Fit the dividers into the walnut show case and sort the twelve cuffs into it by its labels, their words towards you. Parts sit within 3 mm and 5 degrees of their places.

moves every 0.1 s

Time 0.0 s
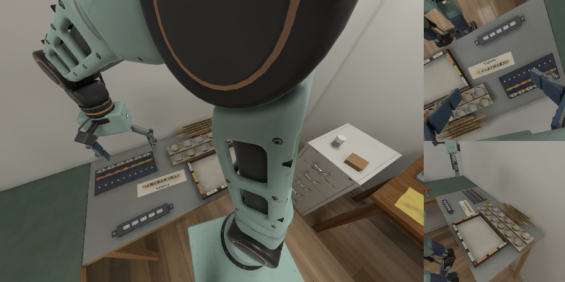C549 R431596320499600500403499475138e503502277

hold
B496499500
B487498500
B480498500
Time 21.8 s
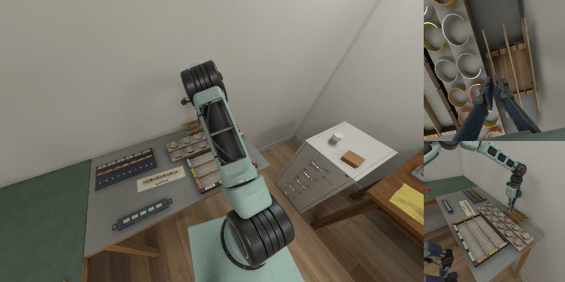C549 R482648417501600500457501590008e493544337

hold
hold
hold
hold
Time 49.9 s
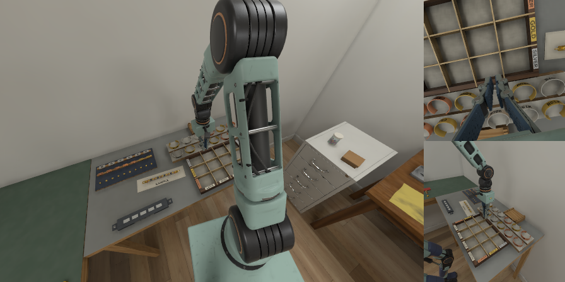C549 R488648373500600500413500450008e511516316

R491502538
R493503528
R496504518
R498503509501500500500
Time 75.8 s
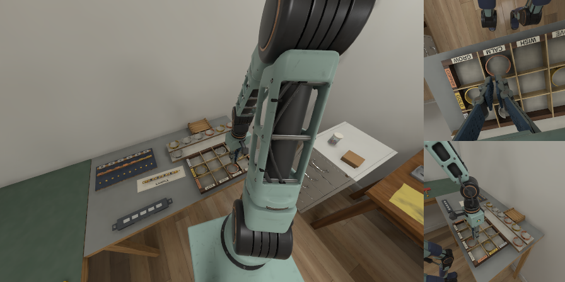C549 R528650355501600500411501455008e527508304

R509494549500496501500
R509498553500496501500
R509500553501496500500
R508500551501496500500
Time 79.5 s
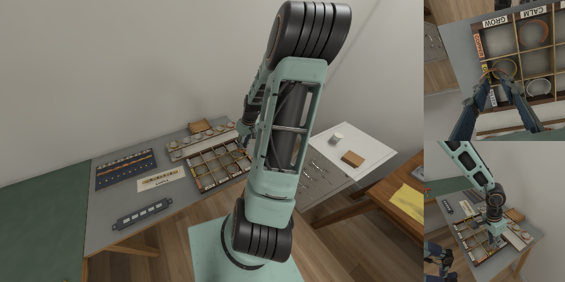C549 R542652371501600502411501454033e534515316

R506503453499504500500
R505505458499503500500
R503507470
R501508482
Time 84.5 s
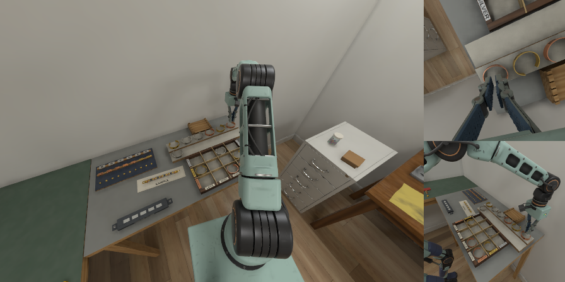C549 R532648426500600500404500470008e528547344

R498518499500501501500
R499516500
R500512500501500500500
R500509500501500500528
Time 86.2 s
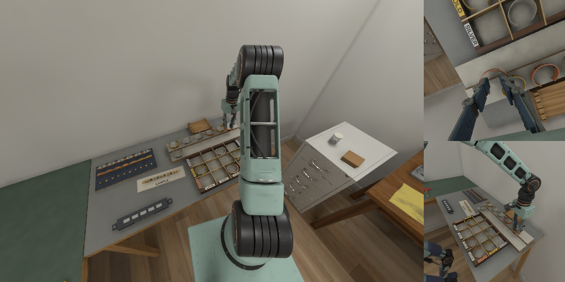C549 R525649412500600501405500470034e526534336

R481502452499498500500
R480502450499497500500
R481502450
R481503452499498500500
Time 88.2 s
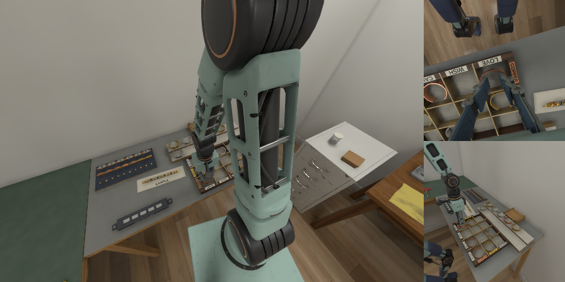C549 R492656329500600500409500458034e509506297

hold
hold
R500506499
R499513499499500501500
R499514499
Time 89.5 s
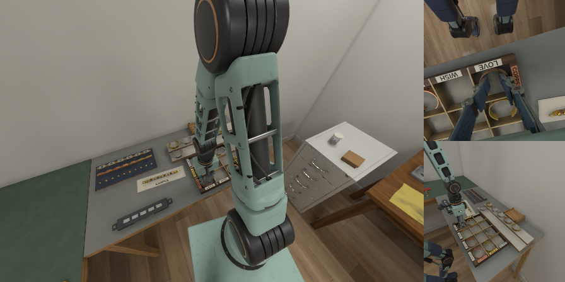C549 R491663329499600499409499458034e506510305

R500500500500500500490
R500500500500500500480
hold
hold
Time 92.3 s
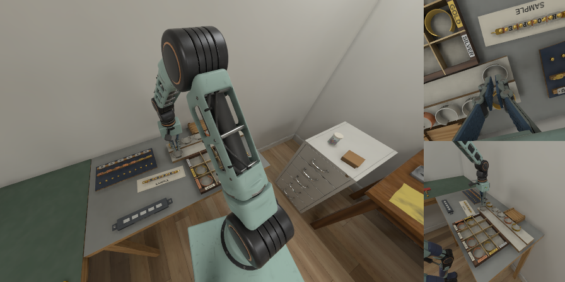C549 R450651370500600500407500463008e491523317

R499519499
R500516499
R500512500500501500500
R500509500500501500528
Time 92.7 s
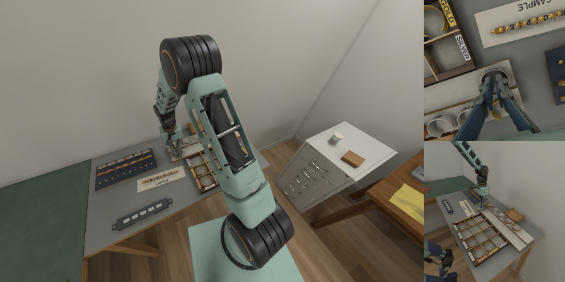C549 R450658369500600500407500464008e489526320

R500505500500500500500
hold
hold
hold
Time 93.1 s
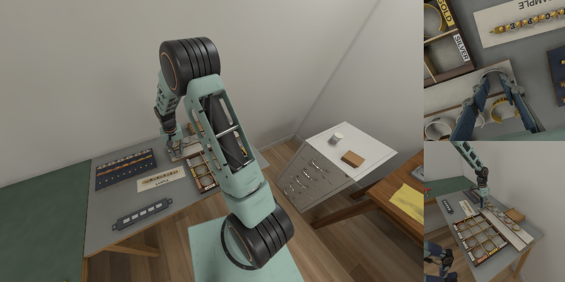C549 R450659369500600500407500464034e488527320

hold
hold
hold
R500491500
R503483499
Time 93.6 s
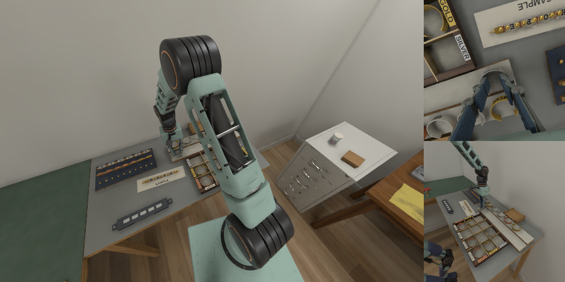C549 R450656369500600500407500464034e489526319

R516482494500499500500
R529486489500498500500
R538493486499497500500
R542499485499497500500
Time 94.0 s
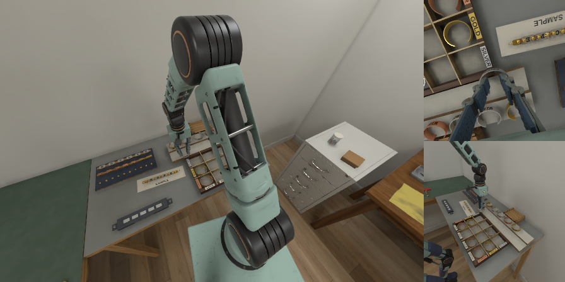C549 R463652364500600500408500461034e496519315

R540503486499497500500
R534505488
R523507491500499499500
R513508495
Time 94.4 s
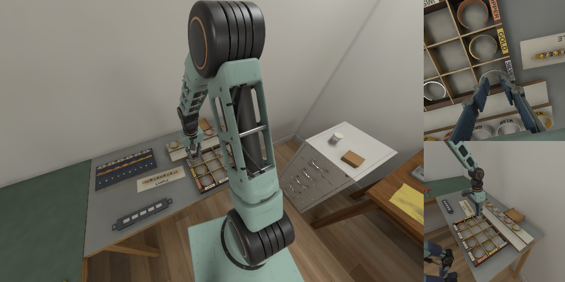C549 R475654360499600500409499458034e503515312

R507506498
hold
hold
hold
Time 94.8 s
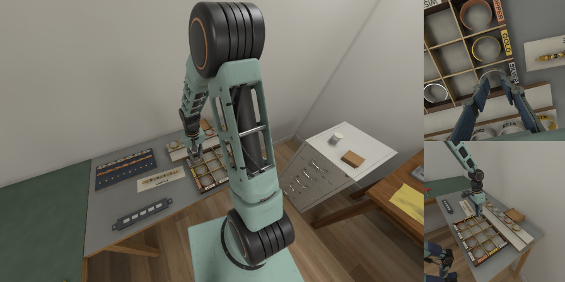C549 R477655359500600500409500458034e503515313

R499507499499500500500
R499513499
R499515500
R500513500500500499500
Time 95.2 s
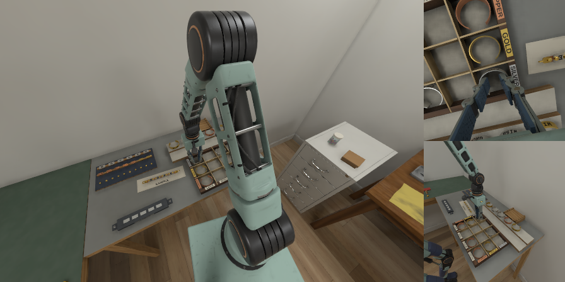C549 R477661359500600499409500458034e502518316

R500510500
R499507500
R500503500
hold
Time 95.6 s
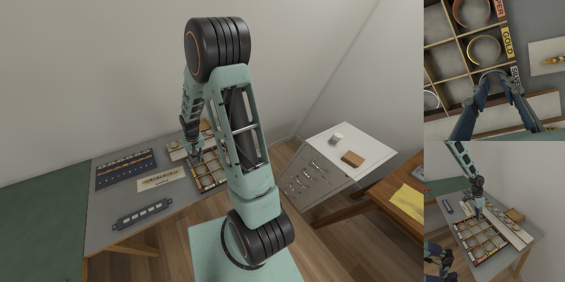C549 R477663359501600499409500458033e500520318

hold
hold
R500500500500500500490
R500500500500500500490
R500500500500500500490
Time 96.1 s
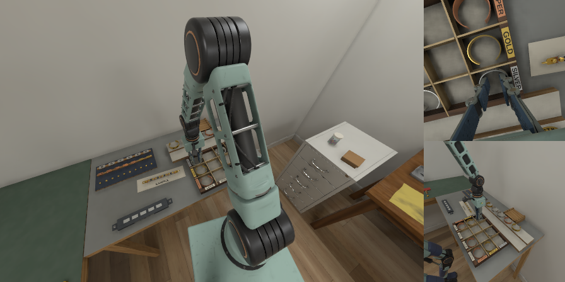C549 R477663359501600499409500458024e500520318

R500500500500500500484
hold
hold
hold
hold
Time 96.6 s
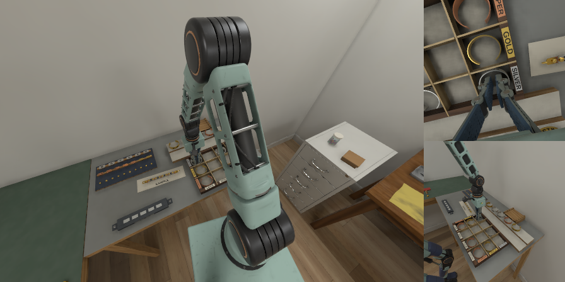C549 R477663359501600499409500458009e500520318

R500494500
R499483501
R495472504
R488465509500498500500
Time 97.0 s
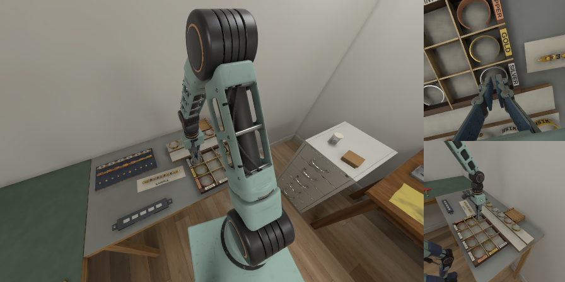C549 R476656360501600499409500458009e502516314

R477467517500496500500
R467477525500496500500
R461489529500496500500
R458497530500495500500
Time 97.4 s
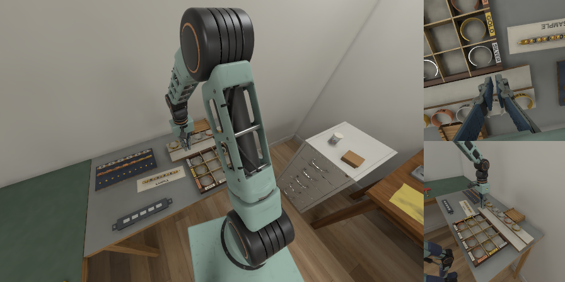C549 R463645370501600499412500453009e499518315

R458500530501496501500
R462501528
R468502523
R478504516
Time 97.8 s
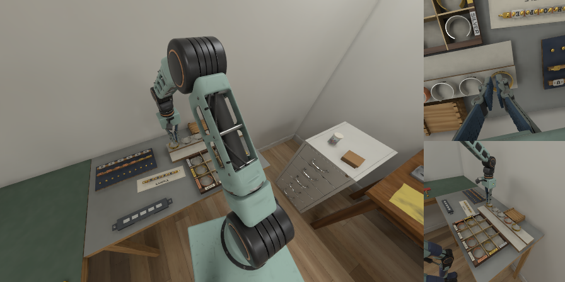C549 R447645382501600499413500450009e491528323

R487504510
R495502504
R499501501
hold
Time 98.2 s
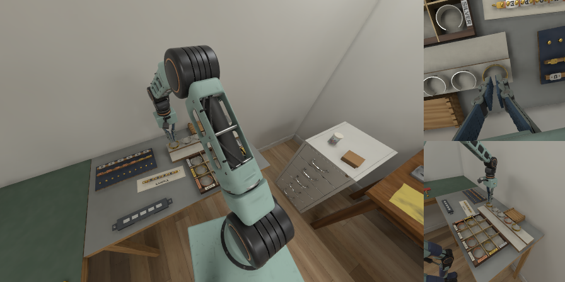C549 R443647384500600500413500450009e488531325

hold
hold
R500507499
R500515498
R499519498
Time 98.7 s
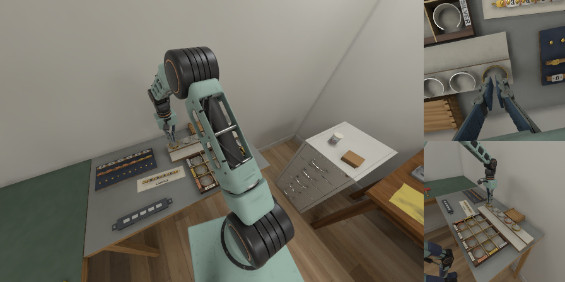C549 R443650384500600500413500450009e488532325

R500516499
R500513500
R500509500500500500527
hold
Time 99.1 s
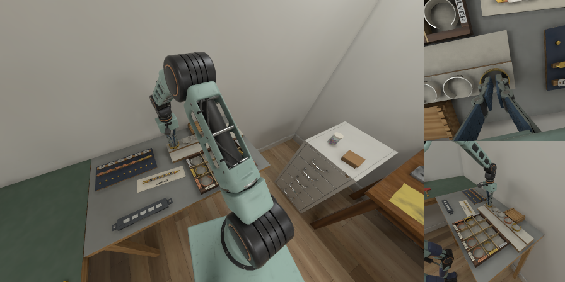C549 R443656384500600500413500450009e487535327

R500501500
hold
hold
hold
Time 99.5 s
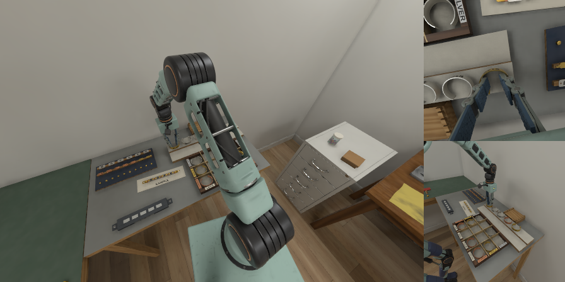C549 R443656384500600500413500450033e487535327

hold
hold
R501490499
R505481497
R519481490
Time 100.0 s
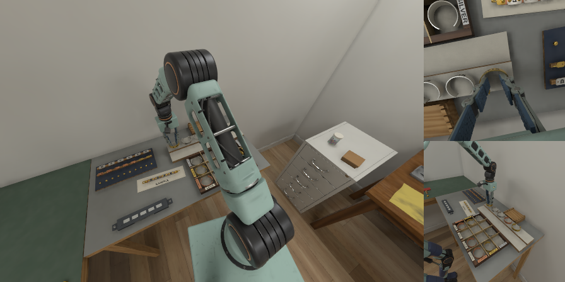C549 R444652383500600500413500450034e488532325

R533489483500501500500
R541496479500502500500
R543500477499502500500
R544502477499502499500
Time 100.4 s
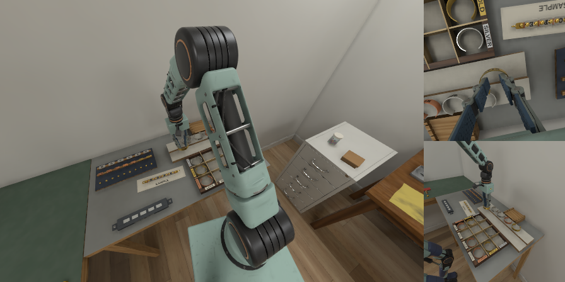C549 R460649374500600500412500452034e497522319

R545503477499503499500
R545503477
R544503477500502500500
R544503477500502500500
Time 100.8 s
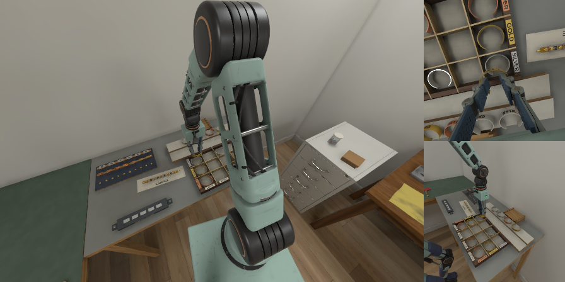C549 R480651364500600500411500455034e506514312

R544503477499502499500
R540504479499502499500
R535506481
R525508486499501500500
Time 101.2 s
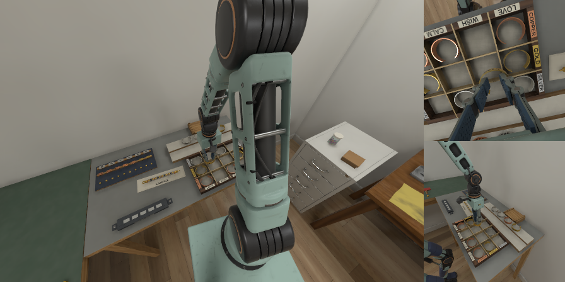C549 R497653355500600500410500457034e514510308

R515509492
R507506497
R503502499500500499500
hold
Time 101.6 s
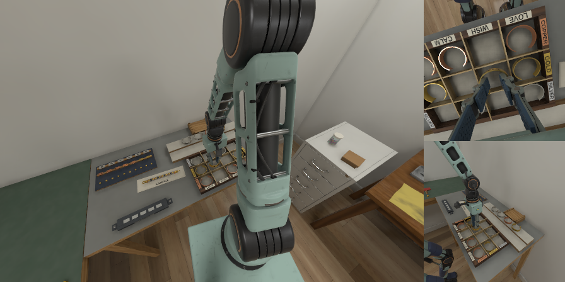C549 R502655352500600499409500458034e515510308

hold
hold
R500506501
R499513501
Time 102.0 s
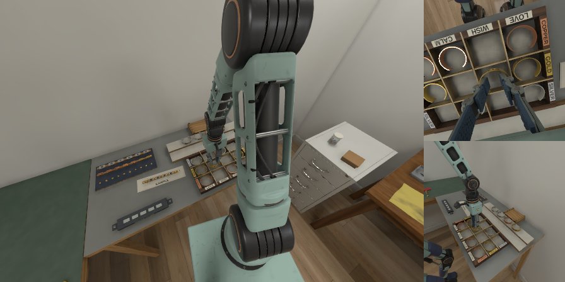C549 R502656353500600500409500458034e515511309

R499515501500501500500
R500512500
R500509500
R500507500
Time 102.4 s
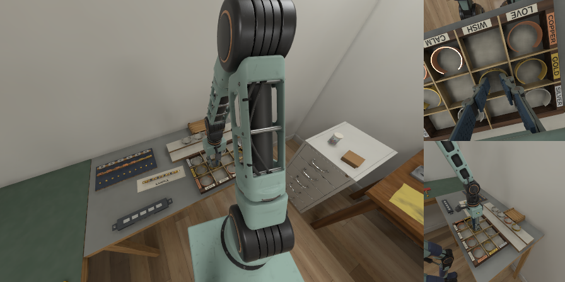C549 R502662353500600499409500459034e513514314

R500504500
hold
hold
R500500500500500500490
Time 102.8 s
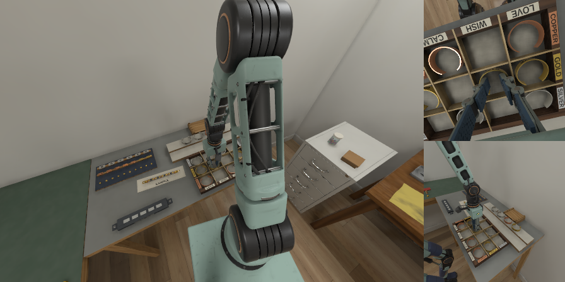C549 R502663353500600499409500458034e513515315

R500500500500500500490
R500500500500500500490
R500500500500500500483
hold
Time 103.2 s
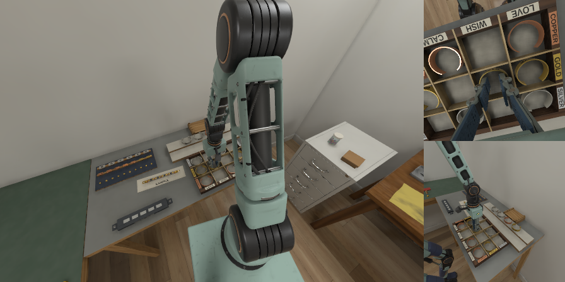C549 R502663353500600499409500458019e513515315

hold
hold
hold
R500493500
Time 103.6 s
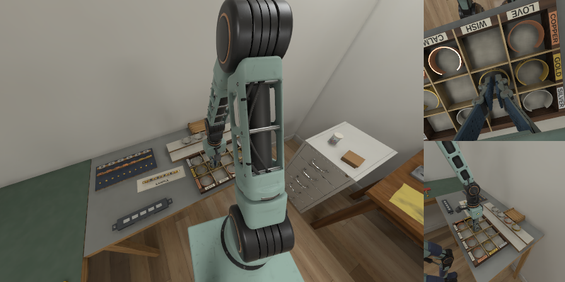C549 R502663353500600499409500458007e513515315

R500482501
R495471505
R487464513500499500500
R476467522
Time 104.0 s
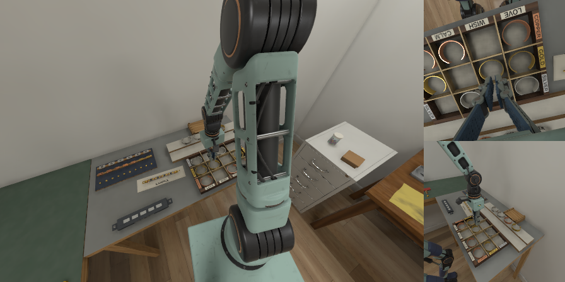C549 R498649357500600500409500458007e514510307

R467479531
R462490537
R461497538500499500500
R460500539
